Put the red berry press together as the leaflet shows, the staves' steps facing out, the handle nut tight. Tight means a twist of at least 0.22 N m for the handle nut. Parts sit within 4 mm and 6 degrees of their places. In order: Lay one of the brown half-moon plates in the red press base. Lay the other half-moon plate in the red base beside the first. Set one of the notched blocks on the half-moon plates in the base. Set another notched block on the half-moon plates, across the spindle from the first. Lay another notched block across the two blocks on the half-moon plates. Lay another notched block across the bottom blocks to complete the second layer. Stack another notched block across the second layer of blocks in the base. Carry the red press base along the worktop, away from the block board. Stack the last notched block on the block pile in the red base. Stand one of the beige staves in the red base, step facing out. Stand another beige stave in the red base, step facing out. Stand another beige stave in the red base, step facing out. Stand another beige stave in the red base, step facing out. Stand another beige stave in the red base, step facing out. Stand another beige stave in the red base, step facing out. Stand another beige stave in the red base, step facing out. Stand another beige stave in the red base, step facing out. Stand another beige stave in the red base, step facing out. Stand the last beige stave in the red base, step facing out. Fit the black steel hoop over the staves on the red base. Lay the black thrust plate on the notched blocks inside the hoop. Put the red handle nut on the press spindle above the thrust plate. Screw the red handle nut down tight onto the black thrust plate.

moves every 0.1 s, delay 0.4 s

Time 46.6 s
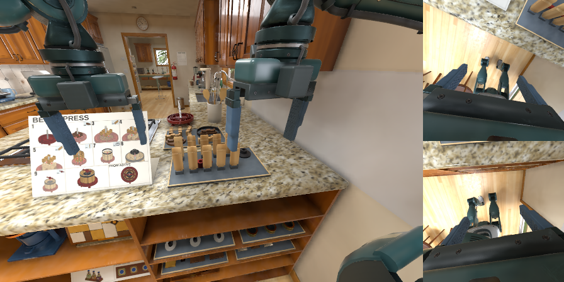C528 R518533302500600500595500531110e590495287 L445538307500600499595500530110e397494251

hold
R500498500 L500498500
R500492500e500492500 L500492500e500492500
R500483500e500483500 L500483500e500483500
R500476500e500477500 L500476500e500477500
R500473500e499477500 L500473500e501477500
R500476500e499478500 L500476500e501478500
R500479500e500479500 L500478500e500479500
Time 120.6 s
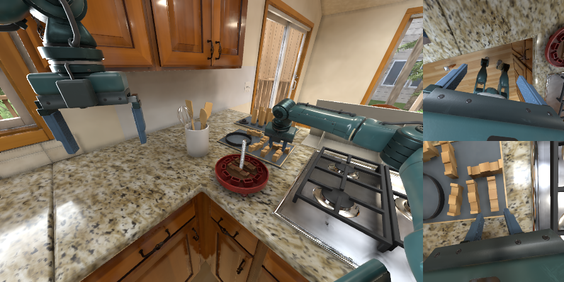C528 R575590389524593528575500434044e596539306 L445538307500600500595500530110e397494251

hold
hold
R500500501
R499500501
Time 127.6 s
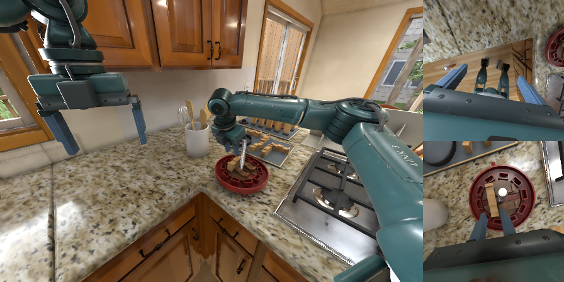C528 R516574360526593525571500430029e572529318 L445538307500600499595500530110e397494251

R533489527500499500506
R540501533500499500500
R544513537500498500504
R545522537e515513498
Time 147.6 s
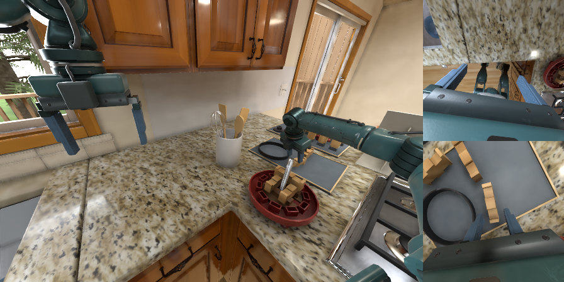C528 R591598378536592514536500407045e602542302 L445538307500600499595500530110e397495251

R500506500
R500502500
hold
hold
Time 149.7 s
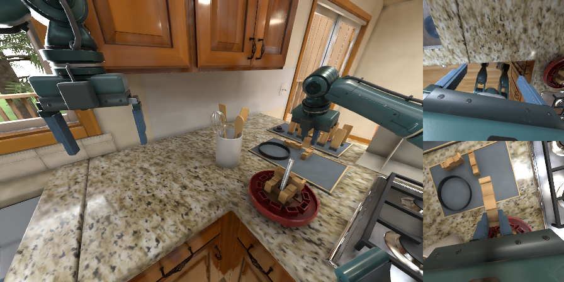C528 R582561355530592524562500422021e612537289 L445539307500600499595500530110e397495251

R474494450499453500500
R473502451499458501500
R474509456499464501500
R477517468499471500500e504513486
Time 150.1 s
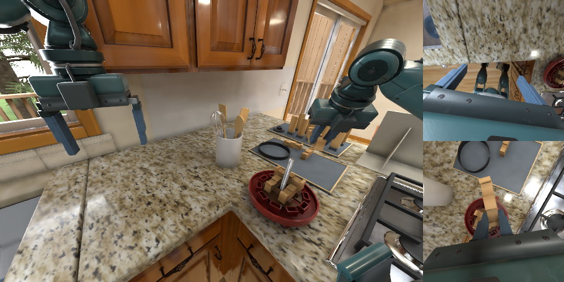C528 R573551335509592537598500478021e619541277 L445538307500600499595500530110e397495251

R481525480499479500500e502514488
R485534495499488501500
R488540508500494501500
R492544520
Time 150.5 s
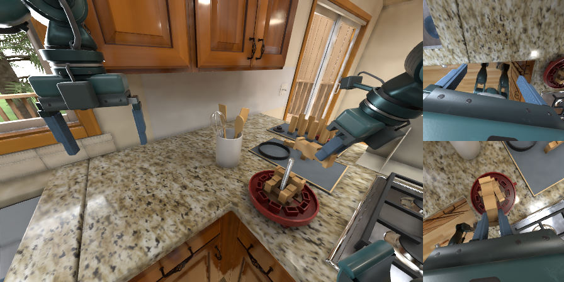C528 R562551315486593535593500538021e623546268 L445538307500600499595500530110e397495251

R495543528
R498535526
R500524520
R501511511
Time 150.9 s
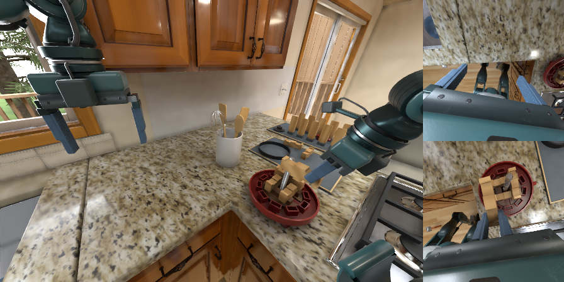C528 R556564312479593531583500556021e624550262 L445538307500600500595500530110e397494251

R500503504500500500500
R500501501
hold
hold
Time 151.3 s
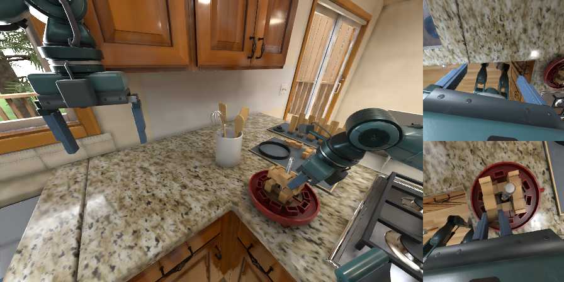C528 R555579322479593530582500557021e624550262 L445538307500600499595500530110e397494251

R501504502
R501508504500501500500
R501510504
R500510502
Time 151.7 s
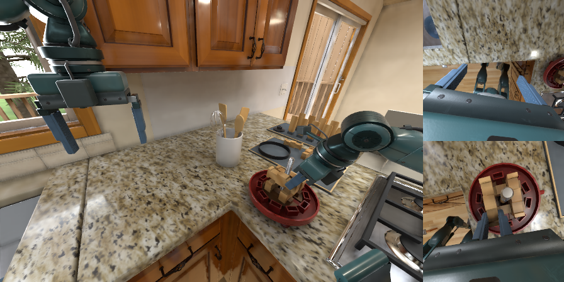C528 R555580323479593530582500557021e624549262 L445538307500600499595500530110e397494251

R500510500
R500509499
R500506500
hold
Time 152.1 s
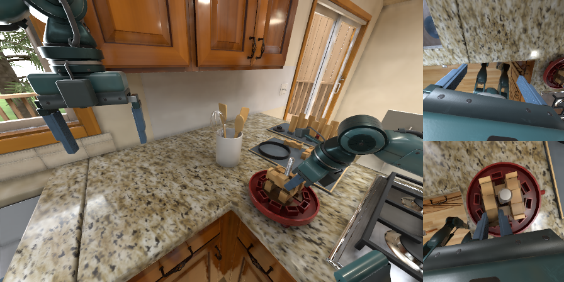C528 R555583324480593530583500556021e624549262 L445538307500600499595500530110e397494251

hold
hold
R500502500499500500510
R500502500499500500508
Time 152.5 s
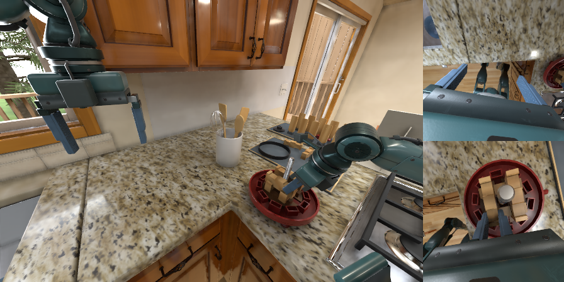C528 R555586324479593531583500556021e624550261 L445538307500600500595500530110e397494251

hold
hold
R500495500
R501487500
R504483498e499504500
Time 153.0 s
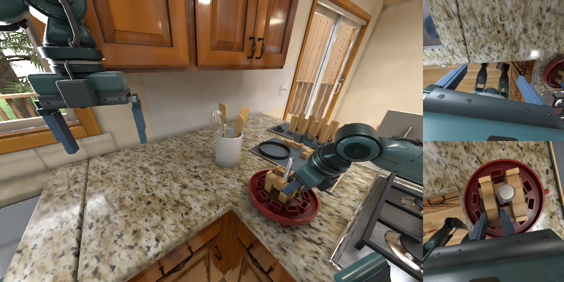C528 R555586324479593531583500556029e624549261 L445538307500600499595500530110e397494251

R508486495
R517490499500503500500
R528493510500508500500
R537494525500516500500
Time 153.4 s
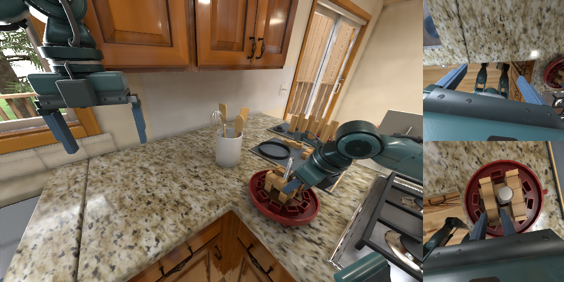C528 R555584324479593530583500556029e624549261 L445538307500600499595500530110e397494251

R543497539500524500500
R544500549500531500505
R544502554500535500500
R542504555500538499510
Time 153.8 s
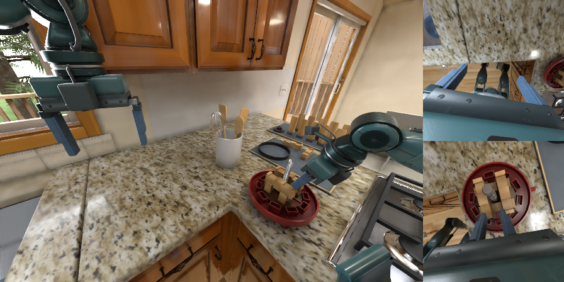C528 R562580325481593532586500552029e625553258 L445539307500600499595500530110e397495251

R541505555500539499500
R540506555501539499505
R539508555501539499500
R538510555501537500500
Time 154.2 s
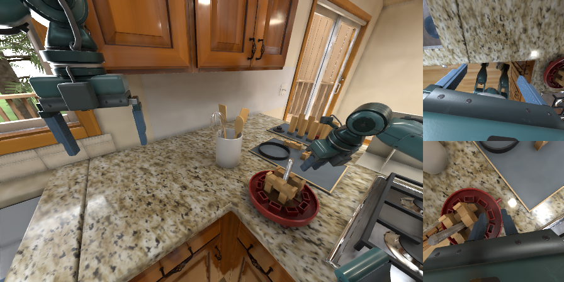C528 R581579344495593536599501512034e624549263 L445539307500600500595500530110e397495251

R535512554501533500500e471486546
R532513550501528499500
R527513545501520498500
R522517538501513499500
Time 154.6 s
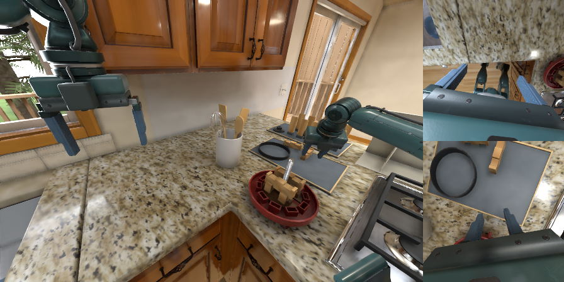C528 R598582366516593533590500457044e618543280 L445539307500600500595500530110e397495251

R514518527
R508517516502502499500
R503510507
hold
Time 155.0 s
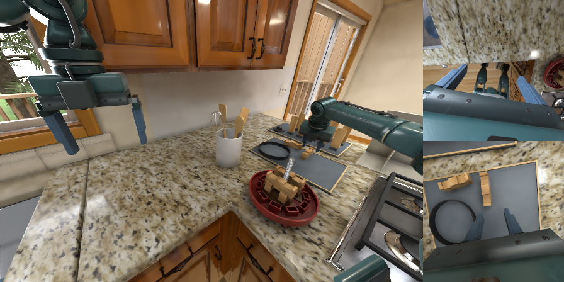C528 R613589389528593523565499424044e601539302 L445538307500600500595500530110e397495251

R500500501500500500500
hold
hold
R499507500
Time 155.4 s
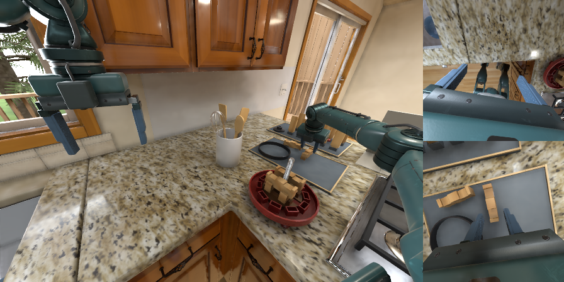C528 R616595394530593523562500421044e597541306 L445538307500600500595500530110e397495251

R499514499500501500500
R499518499
R500517500
R500515500
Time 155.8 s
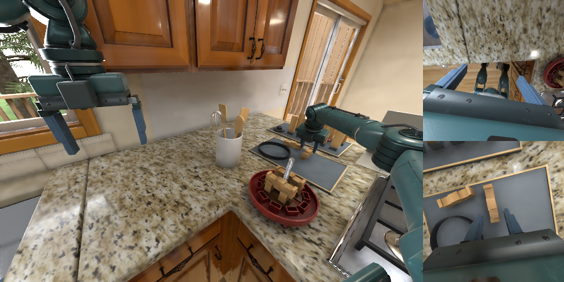C528 R616595395530593523562500421044e597541306 L445538307500600499595500530110e397495251

R500512500500500500467
R500507500
hold
hold
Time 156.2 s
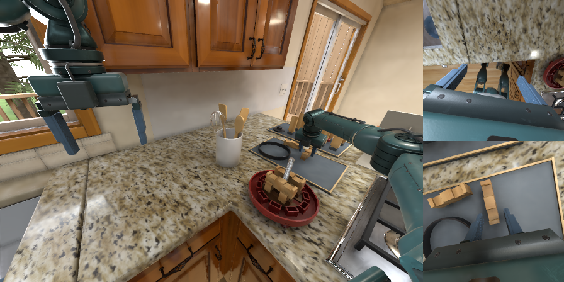C528 R616602394530593523561500421044e597544307 L445538307500600499595500530110e397495251

hold
hold
R500498500
R500490500
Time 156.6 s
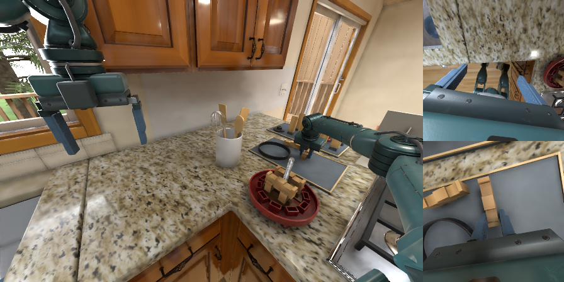C528 R616605394530593523561500421022e596545307 L445538307500600499595500530110e397495251

R499481499
R493476495
R485475490
R472473482e515485486
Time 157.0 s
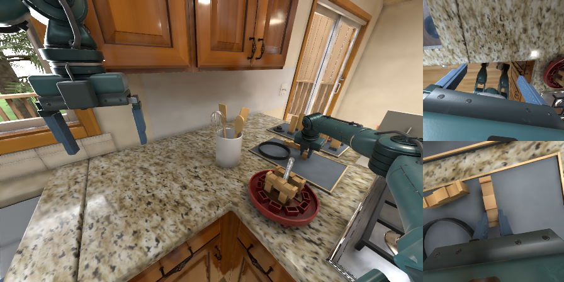C528 R616604394530593523561500421021e596545307 L445538307500600499595500530110e397495251

R461472474499501500500e516487483
R454474469e513490486
R451477467499501500500
R450480465499501500500
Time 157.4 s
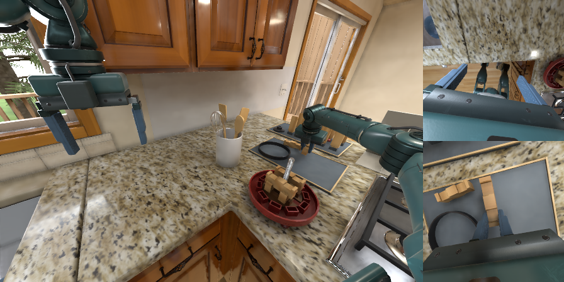C528 R611594391530593523561500421021e599541304 L445538307500600499595500530110e397495251

R450481465499502500500
R449482464
R449484464499501500500
R449485463499501500500e492491507
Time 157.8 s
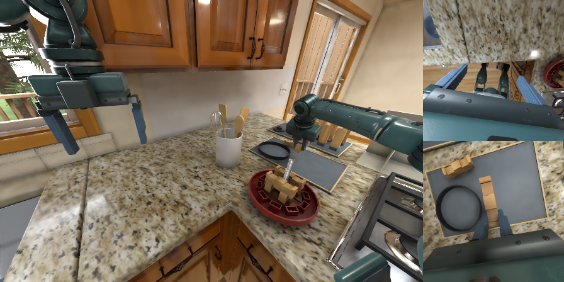C528 R589582377531592523560500420021e606537297 L445538307500600499595500530110e397495251

R450487462e489488509
R450488461499501500500e486487511
R452490459e482487513
R458494461499501500500e483482510
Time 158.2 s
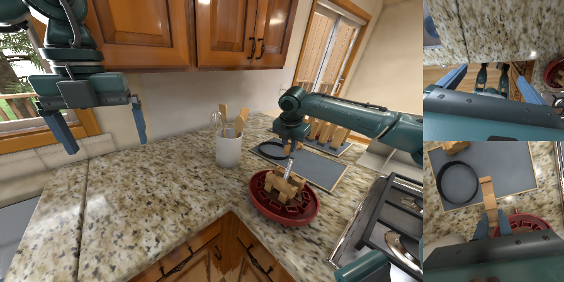C528 R570575364531592522559500419021e605535297 L445538307500600499595500530110e397495251

R467498464499501500500e486478505
R481503471e493485501
R493507478e501496498
R505511487
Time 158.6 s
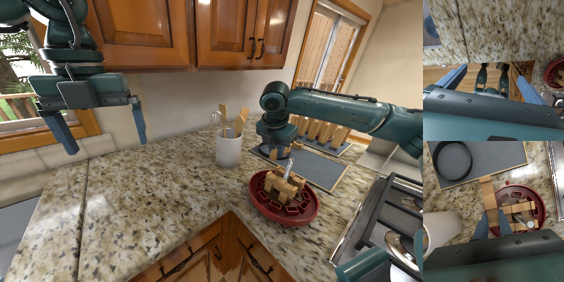C528 R550570347532592522558499418021e600530301 L445538307500600499595500530110e397495251

R512512493
R510508497
hold
hold
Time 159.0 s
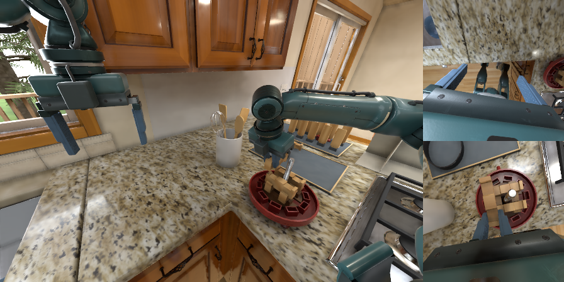C528 R544572336532592521557499418021e598525302 L445538307500600499595500530110e397495251

hold
R500505498499500501500
R500510497499500502500
R500511498
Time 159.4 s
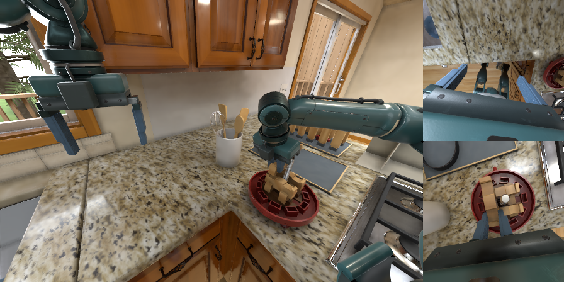C528 R547574335532592521557499418021e601527300 L445538307500600499595500530110e397495251

R500510500
R500510500
R500509500
R500506500
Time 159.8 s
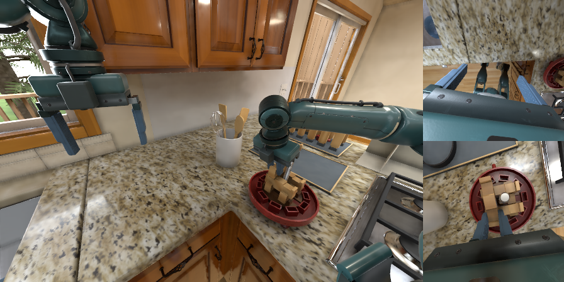C528 R547577334530593520557499418021e602528299 L445538307500600499595500530110e397495251

hold
hold
hold
R500502500500500501510
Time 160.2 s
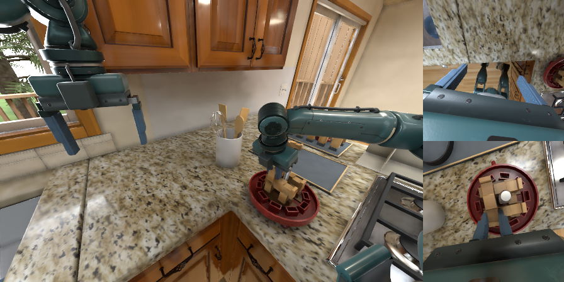C528 R547581334531593520557499418021e602530300 L445538307500600499595500530110e397495251

R500502500500500501508
hold
hold
R501498500
R501493500
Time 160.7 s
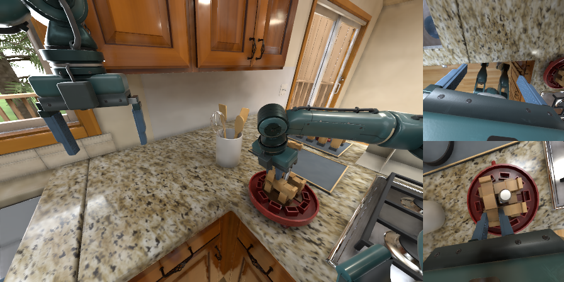C528 R547581334531593521557500418028e602530300 L445538307500600499595500530110e397495251

R500489501
R499488500
R499491500
R500495500
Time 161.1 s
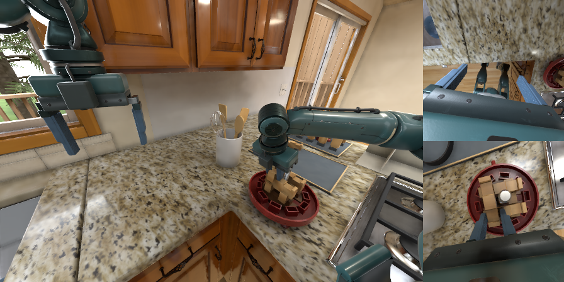C528 R547581334530593521557500418029e602530299 L445538307500600499595500530110e397495251

hold
hold
hold
L500499500
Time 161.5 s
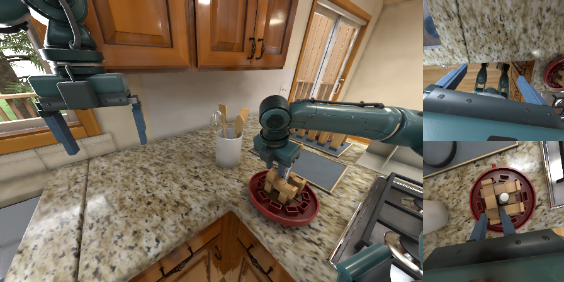C528 R547576334530593521557500418029e602529299 L445538307500600499595500530110e397495251

R500501500e500496500 L500497500e500497500
Re500493500 L500493500e500493500
Re500491501 L500489500e500489500
R500501500e500490501 L500486500e500486500
Re500489501 L500484500e500483500
Re500487502 L500482500e500481500
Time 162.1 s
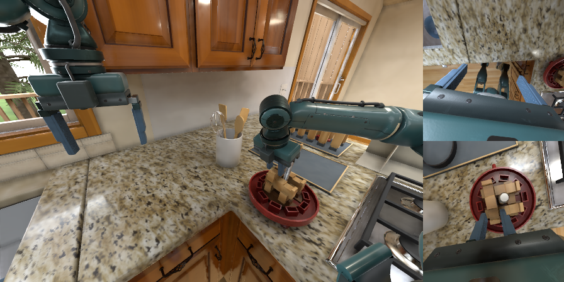C528 R547577334530593521557500418029e602528299 L445538307500600499595500530110e397494251

Re500486502 L500480500e500480500
Re500486502 L500479500e500479500
R500500500e499486502 L500480500e500480500
Re499486502 L500481500e500481500
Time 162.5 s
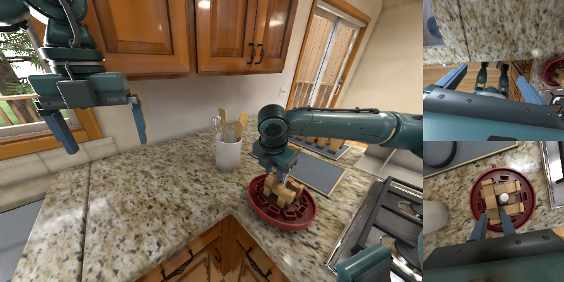C528 R547584334530593521557500418029e602529300 L445538307500600499595500530110e397493251

Re499487502 L500483500e500482500
Re499489502 L500485500e500484500
R500499501e499491502 L500488500e500487500
Re499494501 L500491500e500491500
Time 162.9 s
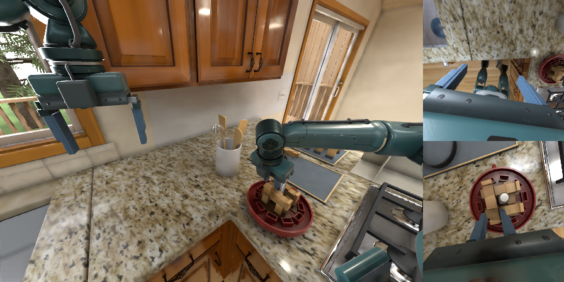C528 R547591334530593521557500418029e602533300 L445538307500600500595500530110e397494251

L500494500e500495500
hold
hold
hold
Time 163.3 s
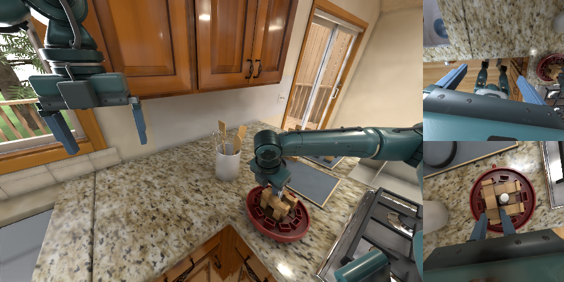C528 R547598334530593521557500418029e602534301 L445538307500600499595500530110e397494251

R501488500 L507503501
R501476500 L516507503
R504462501501496502500 L528518506501500497500
R509455503502492504500 L538529509502500493500
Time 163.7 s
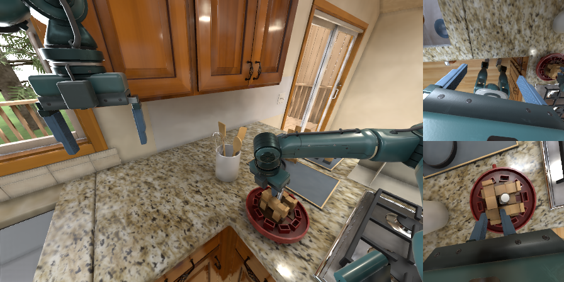C528 R547599335530593521557500418029e601535301 L445538307500600499595500530110e397494251

R514459505504487507500 L545538510503500490500e507511518
R518470506505482511507 L548542511504501487484e507513519
R524485508505477514500 L549544511505501486500
R529497510504474516509 L549544511506500484469
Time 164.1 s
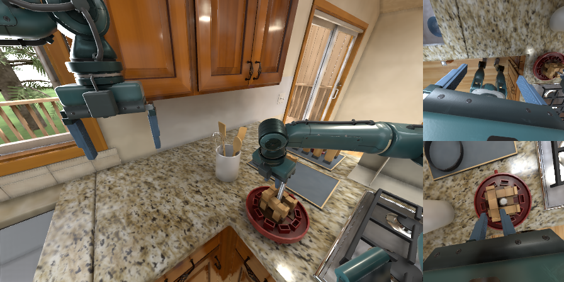C528 R548587335528593523560502420029e603533299 L454544309503600500595497531110e400495254

R529511509503471518500 L546541510506500484500
R528520508502468520507 L542538510505500485471
R527526506501466522500e509527460 L540537510505500485500
R526529505498464523500e504517478 L540539510505501485500
